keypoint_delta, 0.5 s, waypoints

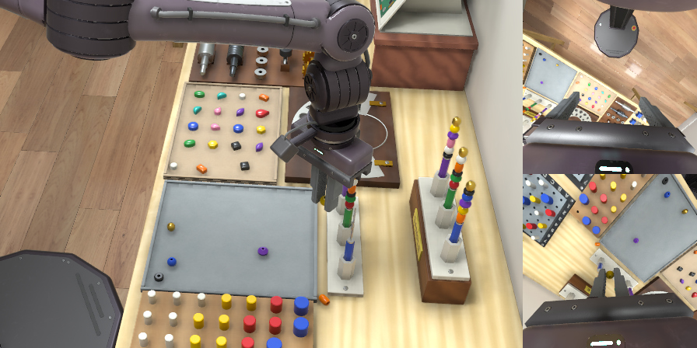R 107 743 728, 1 100 0, -71 1 71, 14. L -278 509 1105, 0 100 0, -42 0 91, 110. Base. Camera 922, 1 69 72, 100 -2 0

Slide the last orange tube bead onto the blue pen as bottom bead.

R419609498495500504501500498 L501500500 B500500500
